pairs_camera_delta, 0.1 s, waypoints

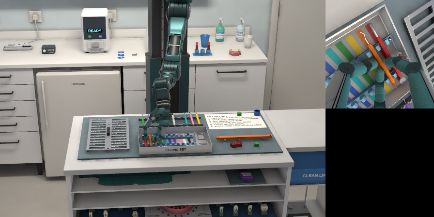R -45 134 2381, -34 87 36, -53 -49 69, 16, tips 0 -14 151, 19 11 154, -12 7 151. Base. Camera 1139, 0 -91 -41

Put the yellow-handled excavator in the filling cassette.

position x=+4 y=-20 z=-8 rotation rx=+0.5 ry=-0.6 rz=-0.4 grip=+4 thumb thumb_x=+0 thumb_y=-3 thumb_z=+1 index index_x=-1 index_y=+0 index_z=-1 middle middle_x=-4 middle_y=+2 middle_z=+1 | base forward=+0 left=+0 turn_left=+0.0
